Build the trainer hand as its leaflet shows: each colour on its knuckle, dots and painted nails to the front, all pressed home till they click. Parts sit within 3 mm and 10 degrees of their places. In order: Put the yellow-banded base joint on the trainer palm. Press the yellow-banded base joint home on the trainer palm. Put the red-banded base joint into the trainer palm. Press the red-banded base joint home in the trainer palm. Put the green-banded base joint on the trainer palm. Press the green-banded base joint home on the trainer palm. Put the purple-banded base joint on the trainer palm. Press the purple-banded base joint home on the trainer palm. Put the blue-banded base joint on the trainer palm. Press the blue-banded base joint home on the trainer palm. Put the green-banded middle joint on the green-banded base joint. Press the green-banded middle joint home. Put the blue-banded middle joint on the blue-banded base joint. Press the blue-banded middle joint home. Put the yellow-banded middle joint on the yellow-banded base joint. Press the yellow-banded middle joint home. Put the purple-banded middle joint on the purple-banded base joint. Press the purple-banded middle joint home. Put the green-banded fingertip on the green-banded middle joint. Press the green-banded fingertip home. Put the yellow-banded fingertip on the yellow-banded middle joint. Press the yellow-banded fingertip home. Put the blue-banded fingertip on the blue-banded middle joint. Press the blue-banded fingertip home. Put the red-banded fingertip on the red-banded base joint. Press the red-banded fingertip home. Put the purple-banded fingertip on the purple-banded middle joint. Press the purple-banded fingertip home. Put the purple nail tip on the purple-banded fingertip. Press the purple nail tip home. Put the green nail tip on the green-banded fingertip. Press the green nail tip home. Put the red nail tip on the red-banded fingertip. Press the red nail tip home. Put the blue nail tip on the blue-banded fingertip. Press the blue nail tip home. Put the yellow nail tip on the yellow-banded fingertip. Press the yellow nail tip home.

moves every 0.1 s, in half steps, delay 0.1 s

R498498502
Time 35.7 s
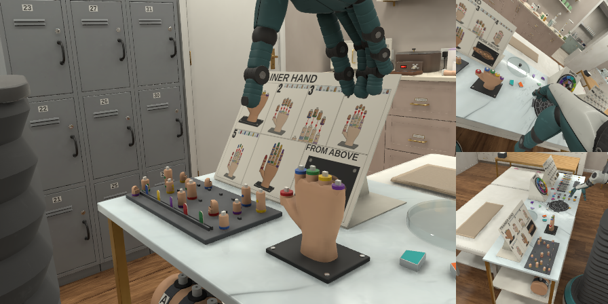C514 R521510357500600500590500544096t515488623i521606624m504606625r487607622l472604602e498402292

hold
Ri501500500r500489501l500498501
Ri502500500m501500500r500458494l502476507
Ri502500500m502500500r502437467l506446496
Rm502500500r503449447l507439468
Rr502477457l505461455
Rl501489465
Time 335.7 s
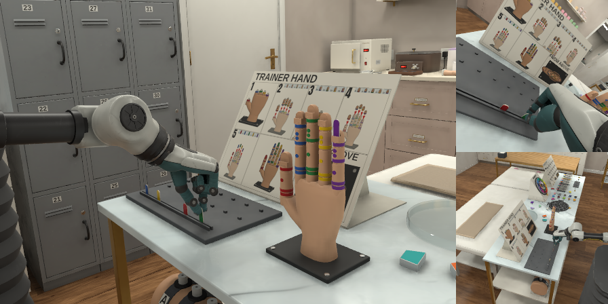C514 R487569439512599508587486548000t515540624i517551626m507544563r490542556l478542551e393512384

R498454500
R500448502
R500452502
R499466504
hold
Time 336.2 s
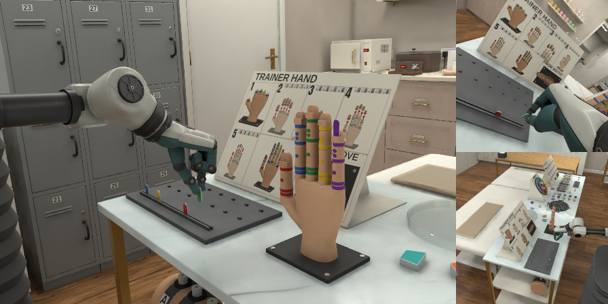C514 R487559438512599508587486548000t515540624i517551626m507544563r490542556l478542551e395507377

R498496502
R500498502
hold
Rt503512496m500501499r499501500
B500501499
B500510499
B500524498
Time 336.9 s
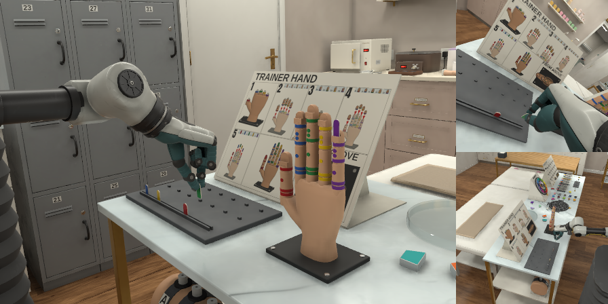C514 R487558439512599508587486548000t515540625i517551626m507545563r490543556l478542551e396506376

B500535497
B500538497
B500530498
hold
hold
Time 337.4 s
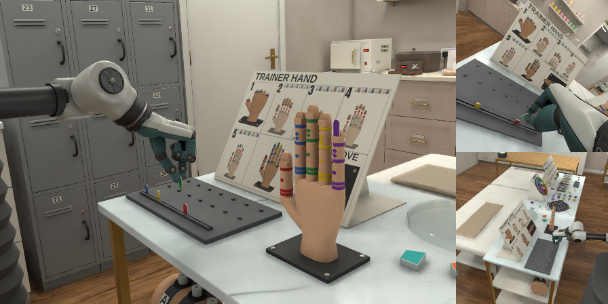C514 R476557451513599507587486547000t516540625i517551626m507545562r490543556l478542551e385507389

hold
hold
hold
hold
hold
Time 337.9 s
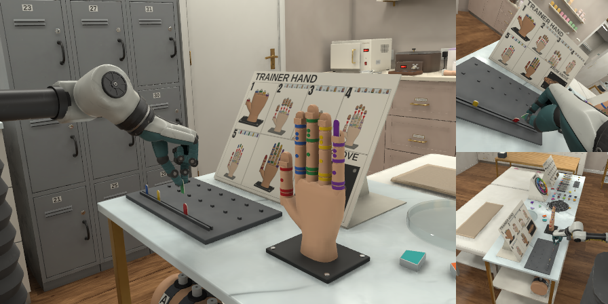C514 R478559449512599508587486547000t516540625i517551626m507545562r490543556l478542551e386506388

hold
hold
hold
hold
R510480500
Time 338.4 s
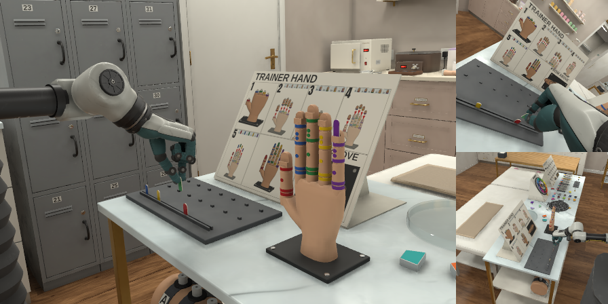C514 R478558450512599508587486547000t516540625i517551626m507545562r490543556l478542551e385506388

R525460495
R546442487
R560436482498500502500
R571430477
R579424476
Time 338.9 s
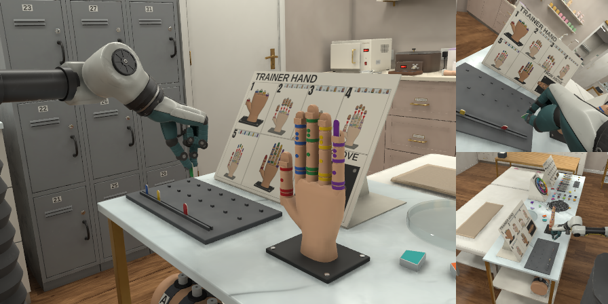C514 R485549447512599508587486547000t516540625i517551626m507545562r490543556l478542551e395499384

R580422474500500502500
R580422474
R582420471
R582422471498500500500t502512496i502491497
R581422467
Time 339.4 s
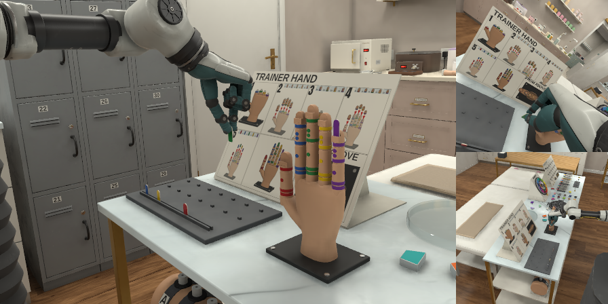C514 R505531440510599508587488547000t516540625i517551626m507545562r490543556l478542551e412484381

R578424464498500502500
R577428456
R573432448
R562442432498498500500
R547456419
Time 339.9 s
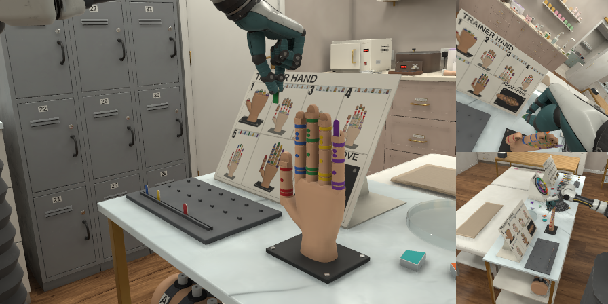C514 R525514430508599507587489548000t516540625i518552626m507545562r490543556l478542551e424479389

R528476415498500500500
R513492422
R505504442
R501508463
R499506484
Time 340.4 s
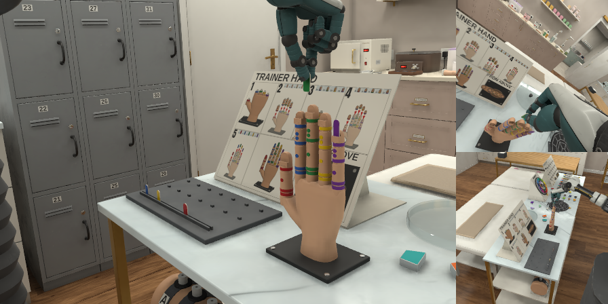C514 R532509411508600506587490548000t516540624i518552626m507545562r490543556l478542551e428472389

R497502495
hold
R496498501
hold
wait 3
R493496504
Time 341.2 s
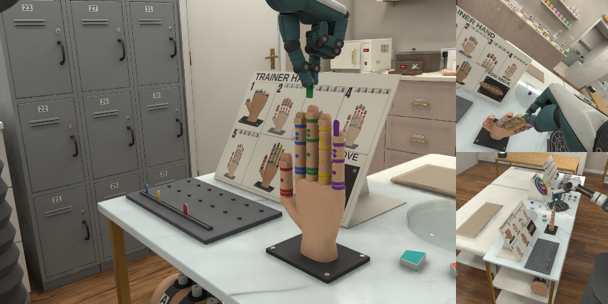C514 R532511409508600506587490548000t516540624i518552626m507545562r490543556l478542551e428472389

hold
hold
Rt503513496
hold
hold
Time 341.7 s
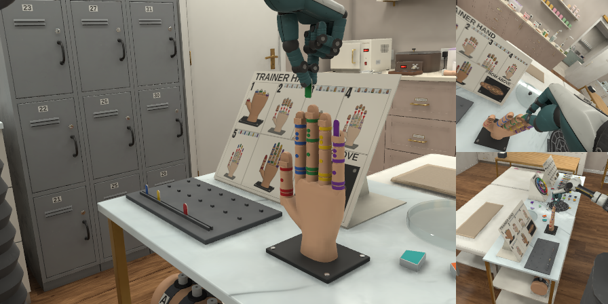C514 R532511409508600506587490548000t516540625i518552626m507545562r490543556l478542551e428472388

hold
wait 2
R496502501500504502500
R496510501500506502500
R496514501
R496516501
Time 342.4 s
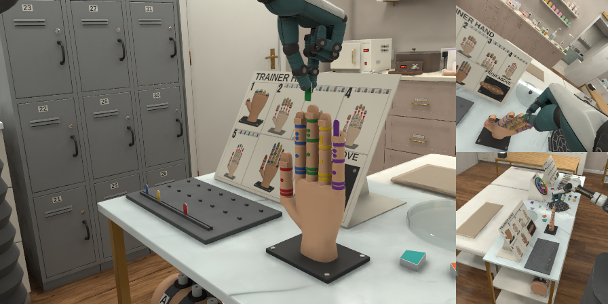C514 R532513409507600506588491546000t516540625i518552626m507545562r490543556l478542551e428472388

R498512502500502500500
R501508504
hold
R501500504
R498500502
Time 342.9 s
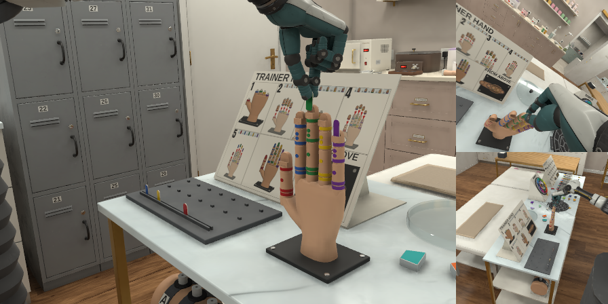C514 R532516410507600506589491545000t516540625i518552626m507545562r490543556l478542551e428475390

R496504503
R494506501
R494506501
R496506501
hold
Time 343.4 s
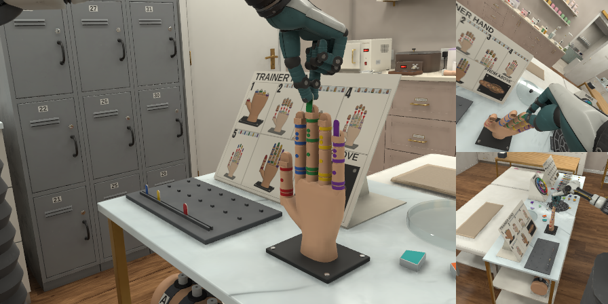C514 R532517409507600506589491545000t516540625i518552626m507545562r490543556l478542551e428475390

hold
hold
R494498501
R494492501502500502500
R496484499504502501500
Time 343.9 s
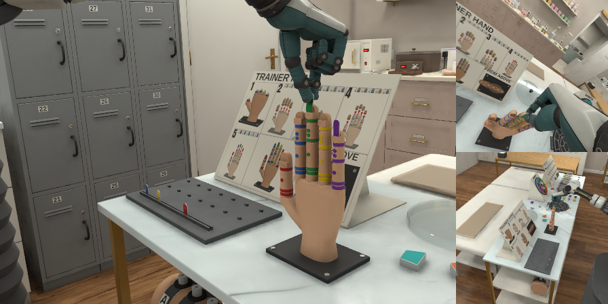C514 R532517409507600506589491545000t516540625i518552626m507545562r490543556l478542551e428475390

R498476498505502503500
R495472497505502503500
R496474499
R496480499502502502500
R496486501
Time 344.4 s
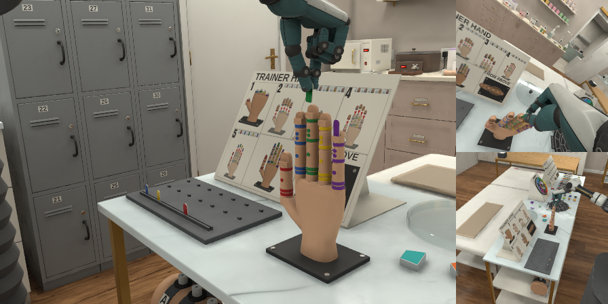C514 R532512409505599510589491544000t516540625i518552626m507545562r490543556l478542551e428472389

R496492499
R496494501
R496494501
hold
hold
hold
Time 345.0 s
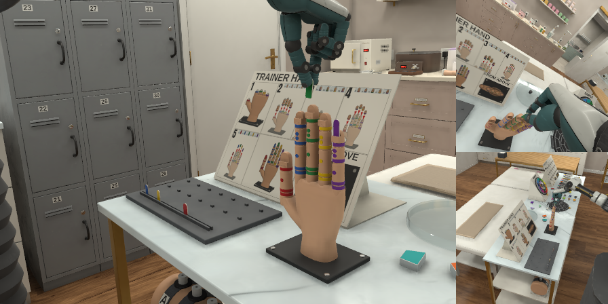C514 R532511409505599510590491543000t516540625i518552626m507545562r490543556l478542551e429472389

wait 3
R498504500
R500510500498502500500
R498516502
R497514505498500500500
R499512504
R501506504
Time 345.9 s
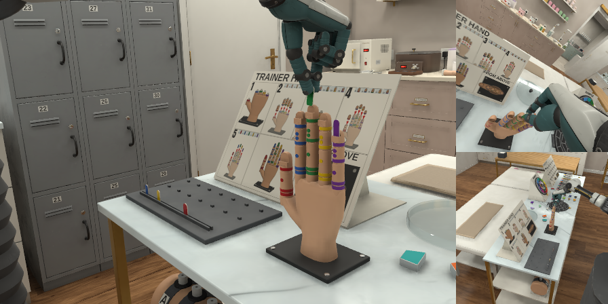C514 R533514408504599509590492543000t516540625i518552626m507545562r490543556l478542551e429474391

R501502504
R499500504
R498502502
R496504503
R496506501
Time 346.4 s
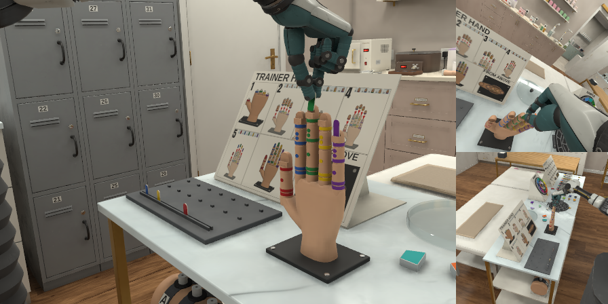C514 R533516409504599509590492543000t516540625i518552626m507545562r490543556l478542551e430475393

R496506501
R496504501
hold
hold
hold
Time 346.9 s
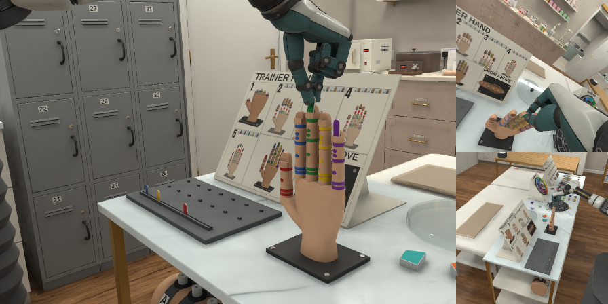C514 R533518409504599509590492543000t516540625i518552626m507545562r490543556l478542551e430475393

Rt501506498i500495499
Rt499500500i500501500
Rt500498500i500502500
Rt500496500i500505501
Rt500491499i499513500m500499503r500499502l500499501
Rt500491499i498517499m500498507r500499504l500500503
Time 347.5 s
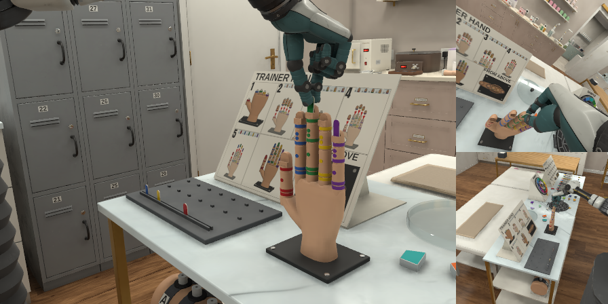C514 R533518409504599509590492543000t516536625i518551626m507545562r490543556l478542551e430475393

Rt500495499i498510498m500498507l500499503
Rt500499500i499502500m500498505r500499506l501497504
R496490501t499502500m500499504l501498505
R496480501m500500502r500499505
R499472504496498503500m500500502r500500502
